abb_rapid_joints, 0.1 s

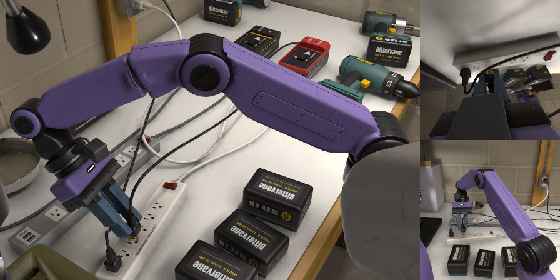R joints -11 -21 58 58 14 102 20, 430 276 75, -63 -11 -77, 18 -98 0, 21. Camera 43 629 649, 43 -66 -62, -84 -55 0
MoveAbsJ [-10.8,-21.4,58.0,57.6,14.3,102.0,20.1], vmax, fine, tool0;
g_MoveTo 20.9;

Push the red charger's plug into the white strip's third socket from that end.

MoveAbsJ [-10.8,-21.5,58.2,57.6,14.1,101.7,20.0], vmax, fine, tool0;
g_MoveTo 0.0;
